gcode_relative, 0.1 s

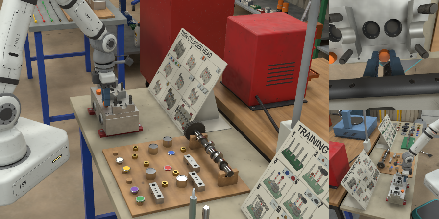R 170 402 107, 0 1 -100, 73 -68 0, 20. Base. Camera 1042 -884 871, -40 80 -46, 89 46 2

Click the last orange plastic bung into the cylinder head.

G91 G1 X0.0 Y0.0 Z-3.0 A0.0 B0.0 C0.0 S0.5
